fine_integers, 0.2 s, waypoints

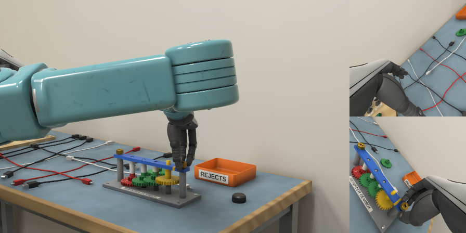R 530 -244 95, 0 0 -100, 96 27 0, 23, tips 15 28 125, 24 66 126, 7 66 125. L 460 292 205, 0 0 -100, -100 0 0, 96, tips 15 12 123, 21 -106 124, 4 -106 125. Base. Camera -269 -860 375, 77 61 -17, 62 -78 -1
53000,-24387,9481,-18980,-24994,10,2276,1480,2796,12458,2353,6559,12566,659,6585,12510,45976,29241,20523,22221,-22189,-19,9600,1519,1196,12311,2117,-10567,12424,410,-10621,12529,0,0,0

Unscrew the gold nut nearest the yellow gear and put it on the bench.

53144,-24269,9523,-24152,-20084,-126,2369,1500,2806,12460,2366,6555,12578,651,6593,12492,46008,29230,20551,22222,-22195,-4,9600,1519,1196,12310,2117,-10566,12424,410,-10620,12529,43,-27,-2
